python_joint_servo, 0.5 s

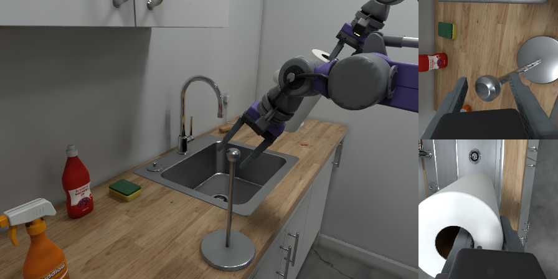R joints 5 -5 50 1 58 89, 434 -211 423, 44 -3 -90, -89 7 -44, 29. L joints -12 1 82 -8 49 -62, 552 80 273, 58 -4 -81, -80 -23 -56, 55. Torso joints 316. Camera 264 631 553, 50 -78 -37, -84 -55 3
right.servo_j([0.085, -0.089, 0.866, 0.013, 1.016, 1.558])
right.gripper.move(0.029)
left.servo_j([-0.212, 0.019, 1.436, -0.137, 0.862, -1.086])
left.gripper.move(0.055)
torso.move(0.316)

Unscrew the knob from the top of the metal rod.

right.servo_j([0.086, -0.091, 0.865, 0.014, 1.013, 1.557])
right.gripper.move(0.026)
left.servo_j([-0.179, 0.254, 1.262, -0.021, 1.203, -2.152])
